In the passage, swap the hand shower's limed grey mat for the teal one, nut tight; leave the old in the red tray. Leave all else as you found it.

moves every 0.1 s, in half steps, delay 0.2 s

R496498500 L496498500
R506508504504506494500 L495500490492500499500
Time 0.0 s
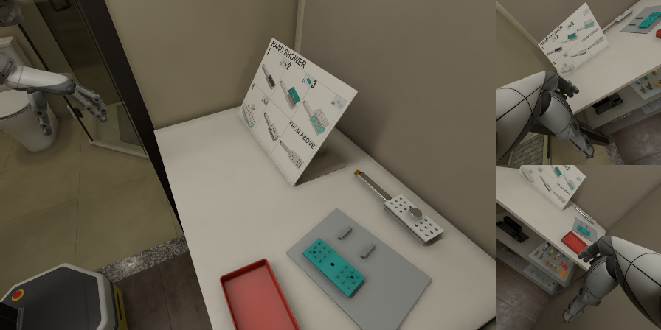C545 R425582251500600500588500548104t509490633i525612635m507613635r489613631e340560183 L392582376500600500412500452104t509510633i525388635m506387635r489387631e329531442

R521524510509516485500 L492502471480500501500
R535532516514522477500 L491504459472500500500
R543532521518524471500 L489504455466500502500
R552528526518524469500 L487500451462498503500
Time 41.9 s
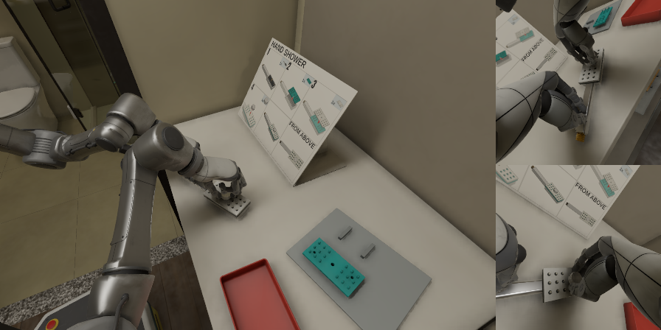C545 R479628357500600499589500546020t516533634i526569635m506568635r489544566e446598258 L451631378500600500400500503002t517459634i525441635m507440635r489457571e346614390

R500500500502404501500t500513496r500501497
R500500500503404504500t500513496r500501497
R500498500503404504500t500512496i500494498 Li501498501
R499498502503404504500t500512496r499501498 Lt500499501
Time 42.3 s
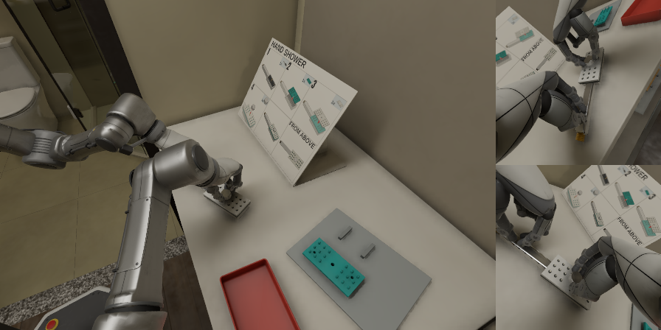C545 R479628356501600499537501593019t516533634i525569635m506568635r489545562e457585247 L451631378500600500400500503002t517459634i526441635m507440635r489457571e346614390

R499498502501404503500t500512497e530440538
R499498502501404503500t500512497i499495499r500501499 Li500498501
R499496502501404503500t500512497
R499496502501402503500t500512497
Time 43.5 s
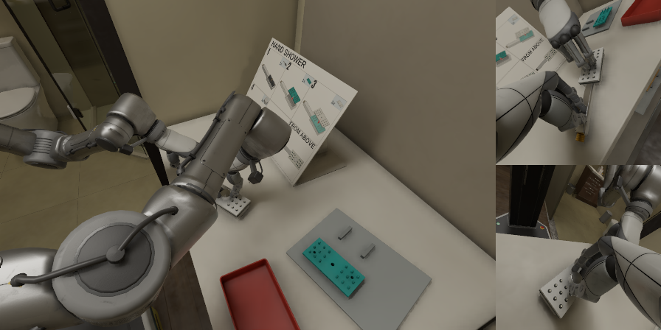C545 R479627357499600501403499526022t515531634i526569635m506569635r489546560e461564280 L451631378500600500400500504003t517459634i525441635m507440635r489457571e346614390

R497500501500544500500i500502500m500501500
R498500499500572500500t499496500i500505500m500505500r500500501e517522417
R499500497500592500500t499493500i500508500m500508500r500498505
R499500497502600501500t499492500r500497507
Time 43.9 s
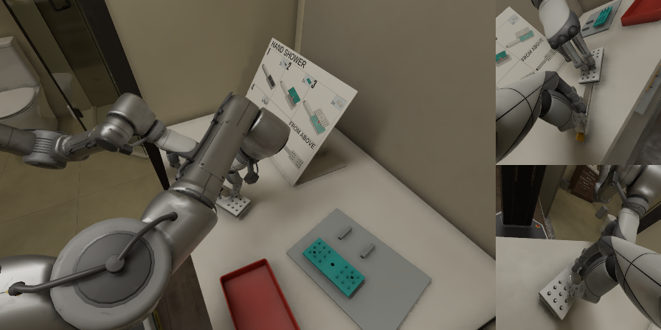C545 R479627357500600500411500545025t515529634i526571635m506570635r489546560e463566270 L451631378500600500400500504003t517459634i525440635m507440635r489457571e346614390

R499502497502602501500t499496500m501504500r500497507
R499500497503604499500r500499506
R497498501503604499500r500500504 Li501499501
R496500503503602499500e467566468
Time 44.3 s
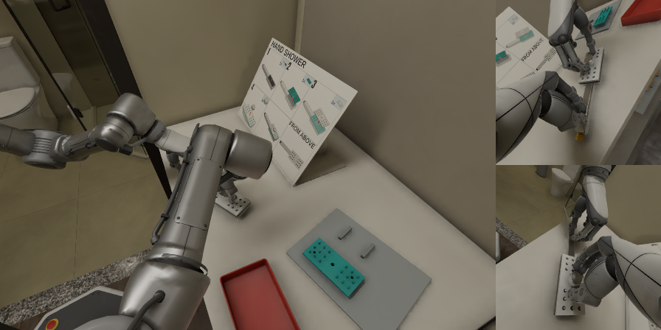C545 R479627356500600498475502597040t514522634i526578635m507578635r489543568e464572250 L451631378500600500400500504003t517459634i525440635m507440635r489457571e346614390

R496500503503602499500r500500501 Lt500499501
R497500501502604496500r500500501
R499500502500604496500
R499502502499604497500 Lt500499500
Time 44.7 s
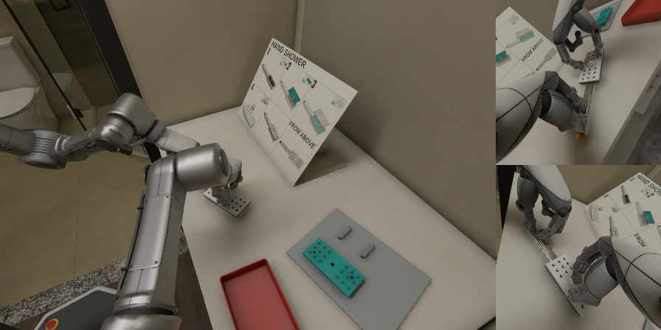C545 R479627356498600499541501591040t514523634i526578635m507578635r489543571e456587247 L451631378500600500400500503002t517459635i526441636m507440635r489457571e346614390

R501502503499604497500
R499500502499598497500t500503500i500497500m500497500
R497500501496584498500t501506500i500494500m500494500e462518584 Li500498500
R497500501496558498500t501509500i500491500m500491500 Lt500500499
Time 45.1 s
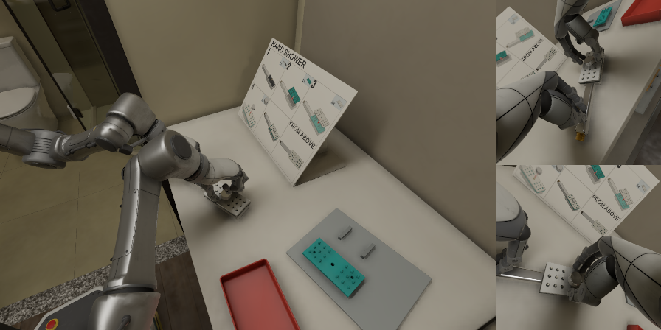C545 R479627357499600501593501537040t514523634i526578635m507578635r489543571e445599263 L451631378500600500400500503002t517458635i526440636m507440635r489457571e346614390

R500500500496528498500t500504500i500496500m499500500
Rt500504500m500498500r500500499 Li500499500
Rt500508498i499496499m500495499r500500497
Rt501513497i499494499m500492498
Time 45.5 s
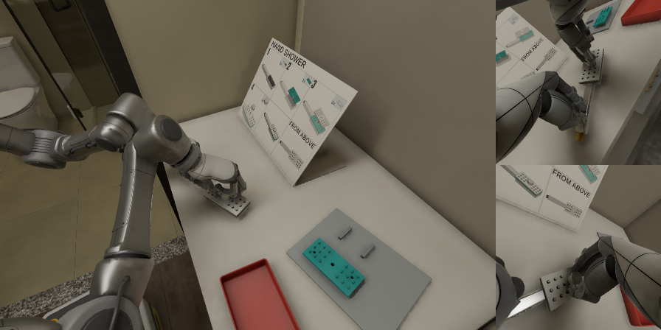C545 R479627357499600501600501502026t515530634i526571635m507573635r489543571e442599271 L451631378500600500400500504003t517459634i526440635m507440635r489457571e346614390

Rt501512497i499494499r500500497
Rt501512497i499494499m500494498r500500497
R500500500500488500500t501512497i499493498r500500497 Lt500500501
R500500500500472500500t501512497r500500497 Li500499501
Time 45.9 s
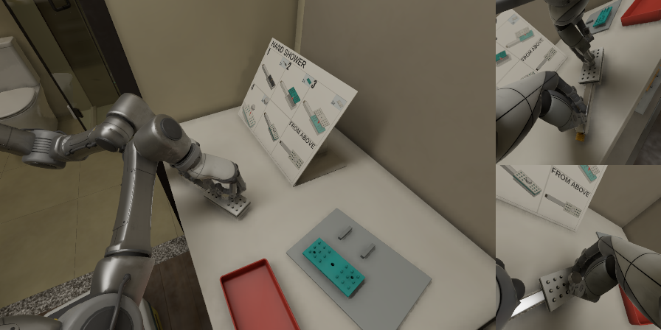C545 R479627357499600500600501502020t516533634i525569635m507569635r489543568e442599271 L451631378500600500400500504003t517459634i526440635m507440635r489457571e346614390

R500500500500446500500t501512497r500501497
R500500500500422500500t501512496r500501497e540478426
R501500498502408501500t501512496r500501497 Li499500500
R500500500502404501500t501513496r500501498
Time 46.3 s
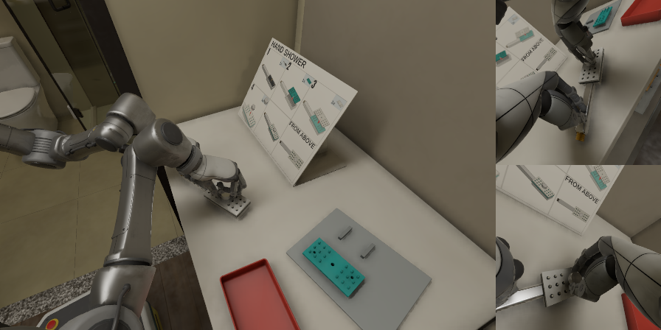C545 R479627357500600499595501531020t516533634i525569635m507569635r489544564e447597261 L451631378500600500400500504002t517458635i526440636m507440635r489457571e346614390

R500500500504404502500t500512497r500501498 Lt500501500
R500498500504404502500t500512497r500501499
R500498500503404504500t500512497r500502499 Li501500500
R500498500501404503500t500512497
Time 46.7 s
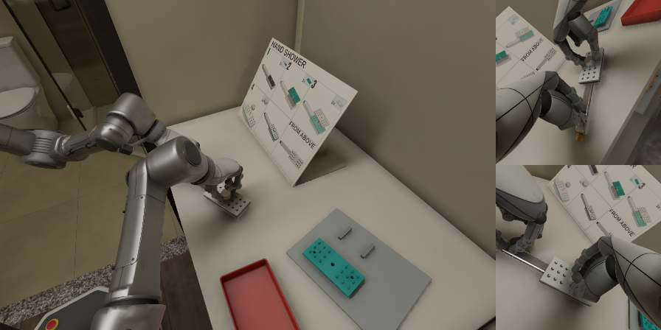C545 R479628356500600499551501586020t516533633i525569635m507569635r489545561e456586247 L451631378500600500400500503002t517458634i525440635m507440635r489457571e346614390

R499498502502404501500t500512497
R499498502503404504500t500512497
R500498500501404503500t500512497
R499498502501404503500t500512497
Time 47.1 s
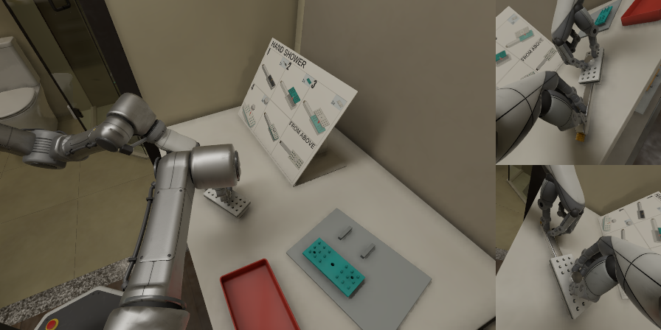C545 R479628356501600499481501598020t516533633i525568635m507569635r489547560e465571250 L451631378500600500400500503002t517459634i525441635m507440635r489457571e346614390

R497498501501404503500t500512497
R496498503499404502500t500512497m499494498
R496498503499418502500t500512497 Li501499500
R496498503499438502500t500511497m500494498 Li501498501
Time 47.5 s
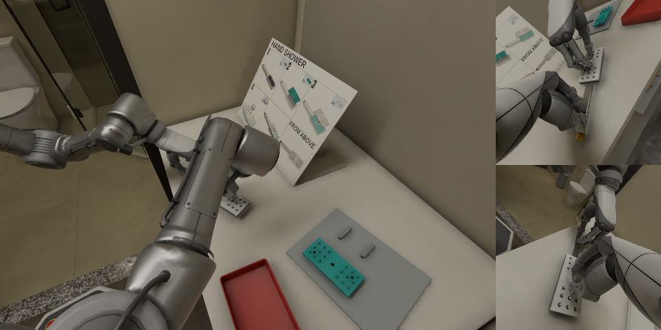C545 R479628356501600501421500561019t516533634i525569635m507569635r489547560e464565269 L451631378500600500400500503002t517459634i526441635m507440635r489457571e346614390

R496498500497462501500t500506498i500497499m500498499
R496498500497484501500t500501500i500501500m501501500
R497498501497494501500t500501500 Li500498501
Rt500501500m500502500
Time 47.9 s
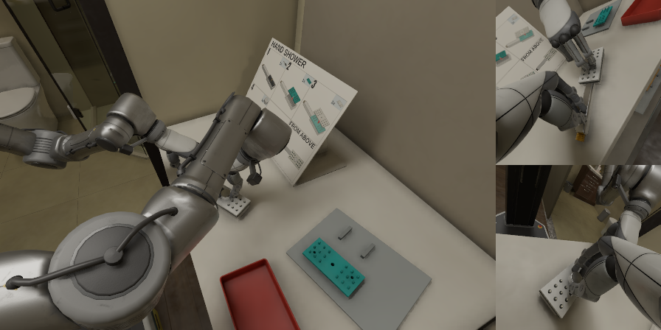C545 R479627357500600501403499526021t515531634i526569635m506569635r489547560e462562280 L451631378500600500400500503002t517459634i526441635m507440635r489457571e346614390

R498500499498516499500t500500499i500501500
R498500499500546500500t500499499i500502500m500502500 Li500497500
R499500497500574500500t499496499i500506500m500506500r500499501
R499500497500592500500t499493500i500507500m500507500r500498505e518522395
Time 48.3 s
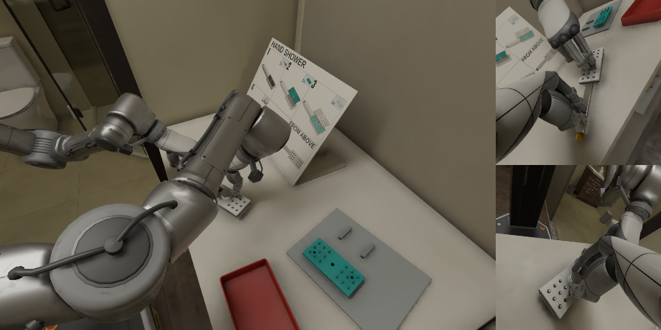C545 R479627357500600500406500534024t515530634i525570635m507570635r489547560e463564275 L451631378500600500400500504002t517459634i526441636m507440635r489457571e346614390

R499500497500602500500i500506500m500506500r500497507
R499500497503604499500r500497507
R498500499503604499500r500499506 Li501498501
R497500501504604500500
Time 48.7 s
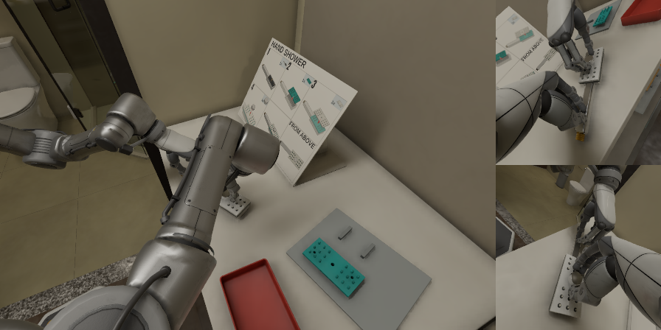C545 R479627356500600498450502586038t514523634i525577635m507578635r489544566e466568253 L451631378500600500400500503002t517458634i525440635m507440635r489457571e346614390

R496500503504602500500
R496500503503602499500r500500501e458582494 Li500498501
R496500503501604498500 Lt500502501
R499500502499604497500
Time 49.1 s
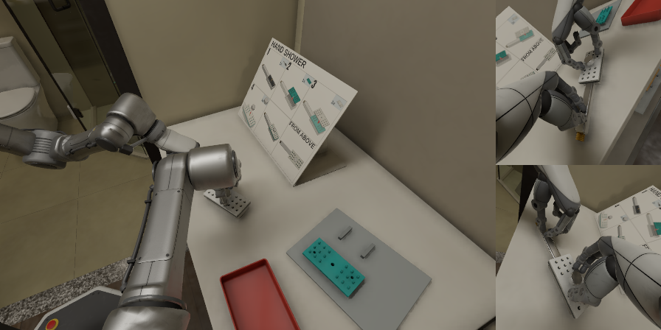C545 R479627356499600499524501597039t514523634i525578635m507578635r489544571e460580245 L451631378500600500400500503002t517458634i526440635m507440635r489457571e346614390

R499500502499604497500
R499502502499604497500t500499500i500501500 Li501498501
R499500502497596496500t500503500i500497500m500497500e459534589
R499500502496584498500t501506500i500494500m500493500
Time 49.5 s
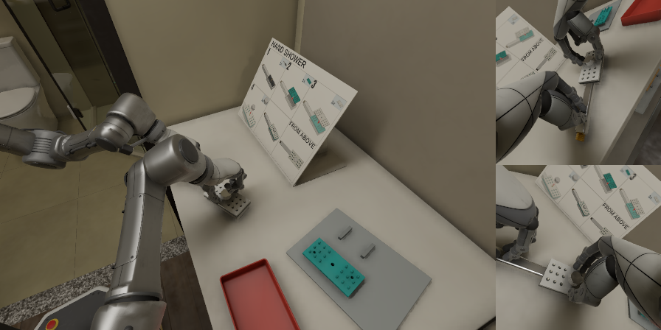C545 R479627356498600501586501552040t514523634i525578635m507578635r489543571e450594258 L451631378500600500400500503002t517458634i525440635m507440635r489457571e346614390

R499500502496558498500t501509501i500491501m500491501
R497500501t500504500i500497500m500500501
R498500499497506496500t500504499i500498499m500498499r500500499
Rt500501500i500497500m500497500r500500501
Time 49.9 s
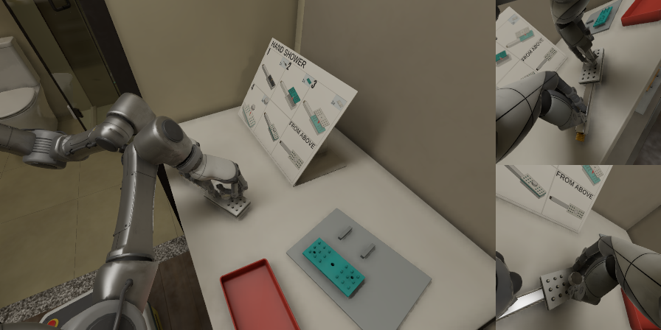C545 R479627357499600501600501502026t515529634i526571636m507571636r489543571e444597270 L451631378500600500400500503002t517458635i526441636m507440635r489457571e346614390

Rt500502501m500495500
Rt500502500i500499500m500496500r500500501
Rt500501500i500498499m500498499
R500500500500486500500t500505499i499496499m500496499r500500499
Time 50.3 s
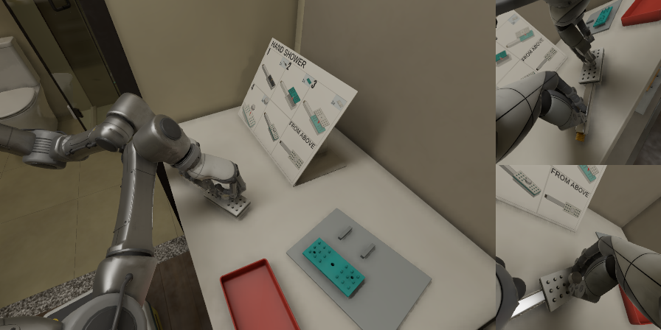C545 R479627357500600500600500502023t515531634i526570636m507570636r489543572e444597270 L451631378500600500400500503002t517458635i526441636m507440635r489457571e346614390

R500498500500468500500t501511497i499493498m500494497r500500497
R500498500500444500500t501512497e530482446
R500500500499420502500t501512497i499493499m500493498r500500497 Lt500503500i501497500
R501498498501408503500t501513497m500493498r500500497
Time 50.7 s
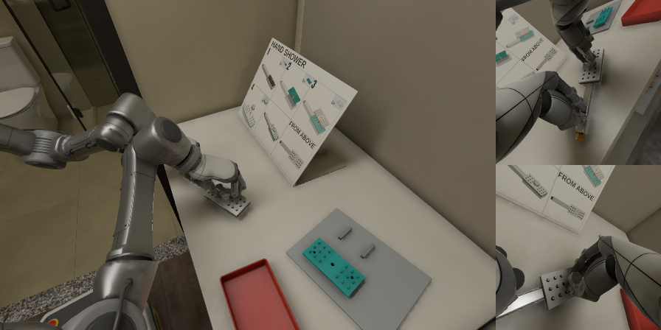C545 R479627357500600500598500518020t516532634i526568635m507569635r489544570e448596263 L451631378500600500400500503002t517458635i526441636m507440635r489457571e346614390

R501498498504404502500t501514496i499493498r500500497e542454425
R498500499504404502500t501514496r500500497
R498498499502404501500t501514496r500501497 Li500498501
R500498500501404503500t501514496r500501497
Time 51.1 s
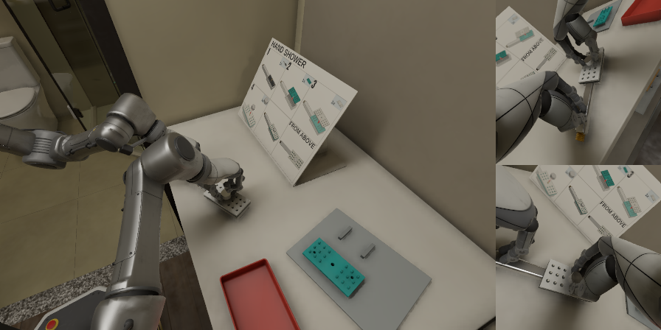C545 R479628357500600499564501577019t516532634i526567635m507568635r489544566e457586248 L451632378500600500400500503003t517459634i526440635m507440635r489457571e346614390

R500498500503404504500t501513496r500501497 Lt500502501
R500498500503404504500t501513496r500501497 Lt500501501
R500498500501406503500t501513496
R500498500499404502500t501513496r500501499
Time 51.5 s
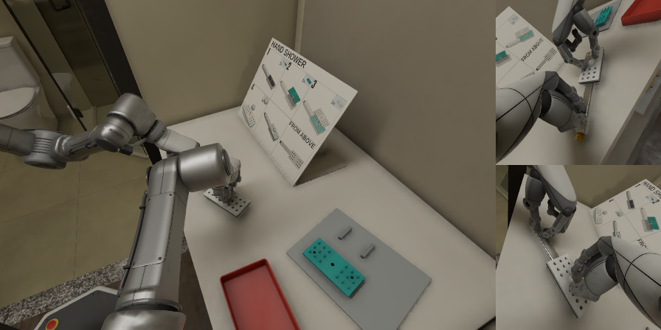C545 R479628356501600499497501600019t516533634i526567635m507568635r489545562e465570247 L451632378500600500400500503003t517459634i526440635m507440635r489457571e346614390

R499498502499404502500t500513496r500501499
R497498501501404503500t500513496 Li500498501
R497498501499404502500t500513496
R497498501497418501500t500513496
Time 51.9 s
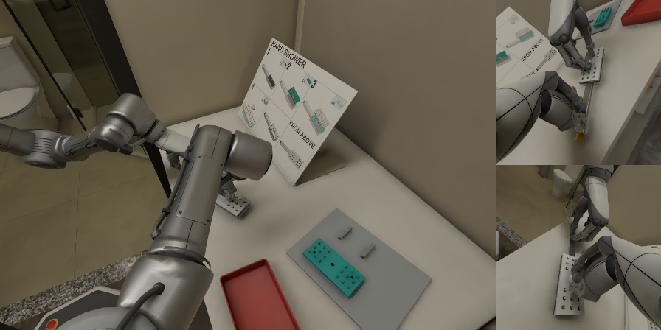C545 R479628356501600500432500574019t516533634i526568635m507568635r489546560e466564263 L451631378500600500400500503002t517459634i526440635m507440635r489457571e346614390

R497496501497440501500t500512497i499494499 Lt500501501
R496498500497466501500t500505499i499497500m500497499
R497498501497484501500t500501500i500501500m500501500
Rt500500499 Li501498501
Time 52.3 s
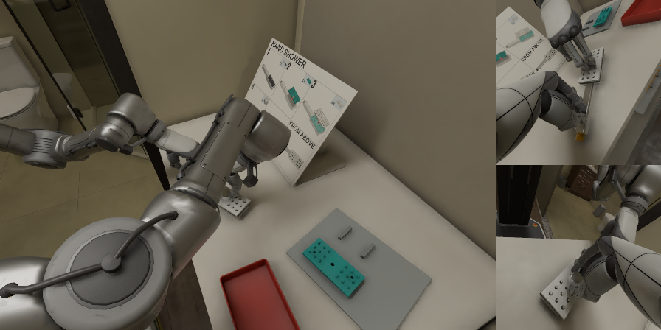C545 R479627357500600501404500529019t516532634i526567635m507568635r489546560e463561279 L451631378500600500400500504002t517459634i525440635m507440635r489457571e346614390

hold
R498498499498520499500t500500499i500501500m500501500
R498500499500550500500t500499500i500502500m500502500
R499500497500576500500t499496500i500506500m500507500r500499502
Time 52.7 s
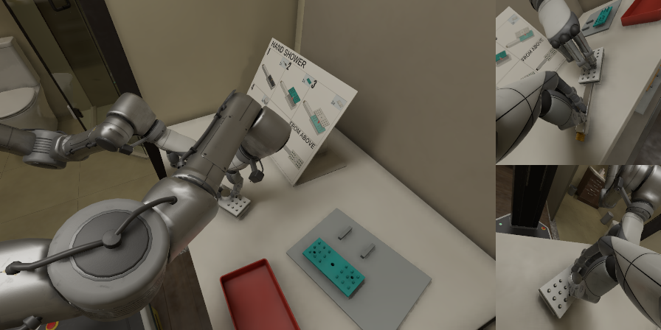C545 R479627357500600500404500527023t515530634i526569635m507569635r489546560e463561279 L451631378500600500400500503002t517458635i526440636m507440635r489457571e346614390

R499500497500594500500t499492501i500509500m500509500r500499505e518516393 Lt500502500
R499500497500602500500r500499506
R499500497503604499500t499497500r500499506
R498500499503602499500r500499505
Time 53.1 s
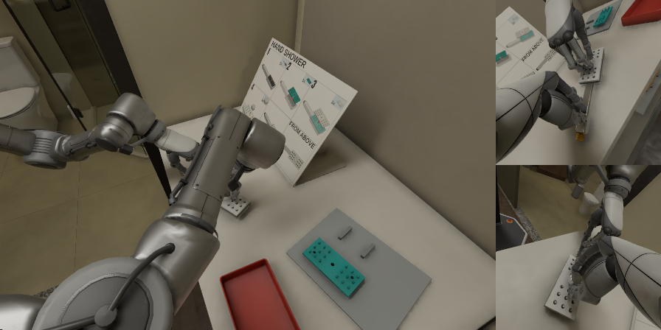C545 R479627357500600498435502576036t514524634i526576635m507577636r489545563e466564258 L451631378500600500400500503002t517459634i526441636m507440635r489457571e346614390

R496500500504600500500r500499505
R495500502504600500500r500499503
R495500502503602499500 Li501497500
R496500503501602498500
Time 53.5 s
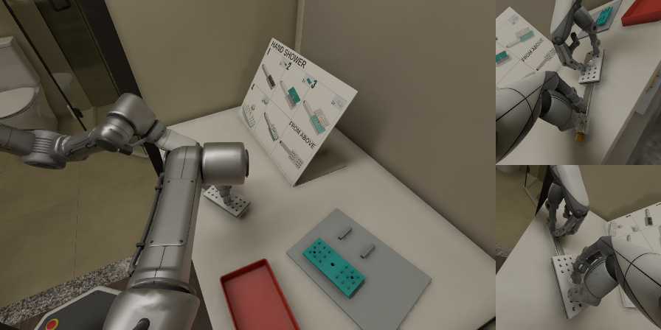C545 R479627356499600498506502600040t514523634i526578635m507579636r489544570e464572245 L451631378501600500400501503002t517459634i526441636m507440635r489457571e346614390

R498500504502604496500 Li501497500
R499502502499604497500
R499502502499604497500m500499500 Li500498501
R499500502497596496500t500503500i500496500m500496500
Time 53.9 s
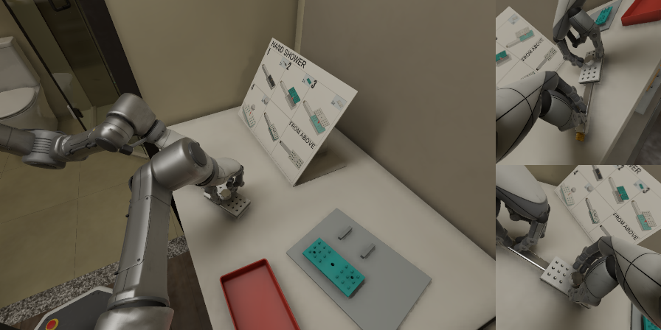C545 R479627356498600501580501560040t514523634i526578635m507579636r489543571e455587252 L451631378500600500400500503002t517458634i526439635m507440635r489457571e346614390

R497500501496584498500t501506501i500493500m500492500
R497500501496558498500t501509501i500490500m500490500 Lt500502501
Rt501509500i500495500m500494500
R501500498t501505500i500495500m500495500
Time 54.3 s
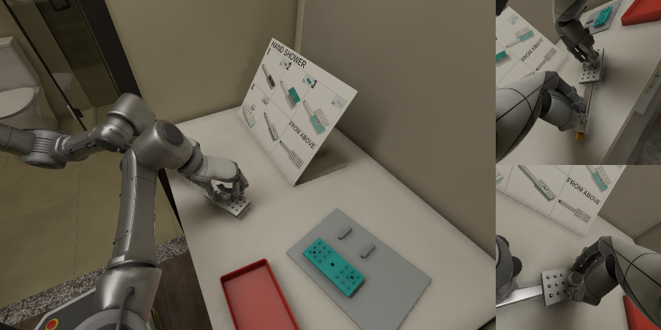C545 R479627357499600501600501508030t515527634i526573635m507573636r489543571e447595268 L451631378500600500400500504003t517459634i526440635m507440635r489457571e346614390

Rt500501499i499499500m500498499e505494503
Rt500506498i499496499m500495498r500500499
Rt501512496i499494498m500494497r500500497 Li500499501
R500500500500490500500t501514496i499493498m500493497
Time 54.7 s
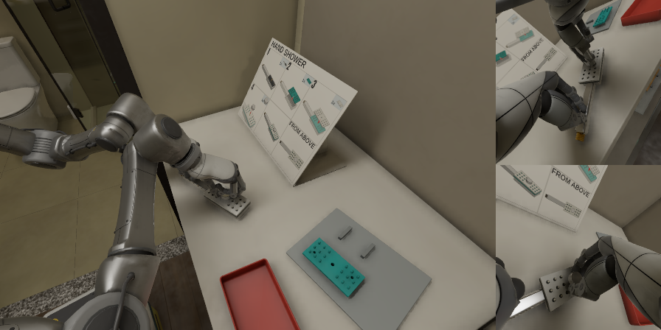C545 R479627357500600500600500502022t515531634i526569636m507569636r489543571e447594269 L451631378500600500400500504002t517458634i526440635m507440635r489457571e346614390

R500498500500472500500t501514496m499493497r500500497
R500498500500446500500t501513496r500500497
R500498500502422501500t501513496r500500497e537472427
R501498498502408501500t501513496r500500497
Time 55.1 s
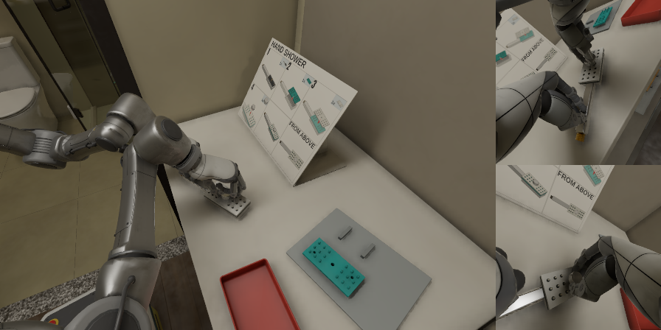C545 R479628357500600499598500517019t516533634i526568635m507568635r489543567e450593263 L451631378500600500400500504002t517459634i525441636m507440635r489457571e346614390

R501498498502404501500t500513497r500501497
R500498500502404501500t500513497r500501497e538444438
R500498500504404502500t500513497r500501497
R500498500503404504500t500513496r500501498
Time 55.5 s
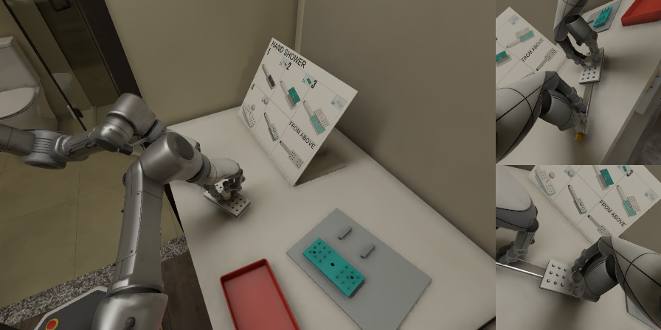C545 R479628357500600499566501575019t516533634i526568635m506568635r489544563e458583248 L451631378500600500400500503002t517459634i525441636m507440635r489457571e346614390

R500498500501404503500t500513496 Li501498500
R500500500501404503500t500513496r500502499
R502500501501406503500t500513496
R500498500501404503500t500513497
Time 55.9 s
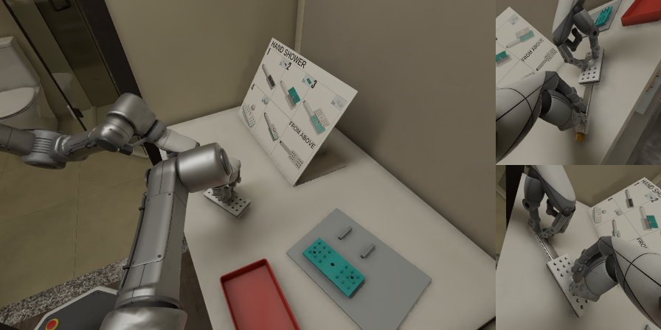C545 R479628356501600499490501599019t516533634i526568635m506568635r489546561e466566247 L451631378500600500400500503002t517458634i526440635m507440635r489457571e346614390

R499498502501404503500t499512497i499493498
R498498504501404503500t499512497
R496498503501404503500t499512497
R496498503499416502500t499512496
